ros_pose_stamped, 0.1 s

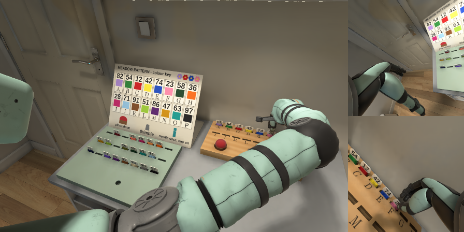R 506 -714 76, 9 -5 -99, 86 -50 11, 11, tips 13 28 105, 21 52 105, 7 51 105. L 447 123 344, 0 1 -100, -98 -19 0, 81, tips 13 10 103, 18 -89 104, 3 -90 105. Base. Camera -72 -242 639, 80 -12 -59, -18 -98 -5
right_pose: {position: {x: 0.5061, y: -0.7137, z: 0.0758}, orientation: {x: 0.866, y: 0.497, z: 0.029, w: 0.046}}
right_gripper: {position: 0.0111}
right_thumb: {thumb_x: 0.0132, thumb_y: 0.0279, thumb_z: 0.1045}
right_index: {index_x: 0.0208, index_y: 0.0516, index_z: 0.1054}
right_middle: {middle_x: 0.0069, middle_y: 0.0515, middle_z: 0.1051}
left_pose: {position: {x: 0.4468, y: 0.1226, z: 0.3443}, orientation: {x: -0.770, y: 0.638, z: 0.002, w: 0.002}}
left_gripper: {position: 0.0806}
left_thumb: {thumb_x: 0.0127, thumb_y: 0.0103, thumb_z: 0.1033}
left_index: {index_x: 0.0178, index_y: -0.0890, index_z: 0.1043}
left_middle: {middle_x: 0.0034, middle_y: -0.0895, middle_z: 0.1053}
base: {forward: 0.0000, left: 0.0000, turn_left: 0.000}

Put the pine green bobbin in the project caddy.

right_pose: {position: {x: 0.5011, y: -0.6808, z: 0.0848}, orientation: {x: 0.866, y: 0.497, z: 0.030, w: 0.046}}
right_gripper: {position: 0.0139}
right_thumb: {thumb_x: 0.0132, thumb_y: 0.0265, thumb_z: 0.1045}
right_index: {index_x: 0.0198, index_y: 0.0528, index_z: 0.1054}
right_middle: {middle_x: 0.0062, middle_y: 0.0527, middle_z: 0.1052}
left_pose: {position: {x: 0.4464, y: 0.1228, z: 0.3444}, orientation: {x: -0.770, y: 0.638, z: 0.001, w: 0.002}}
